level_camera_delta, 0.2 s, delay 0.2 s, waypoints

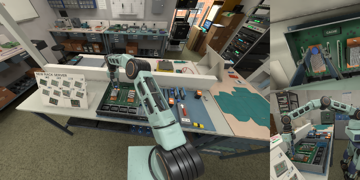R -185 613 627, 0 100 0, 100 0 -5, 31. Base. Head -1 47. Camera 696, 0 73 68, 100 0 0

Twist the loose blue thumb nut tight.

R500500500500406500500 B500500500 E501501
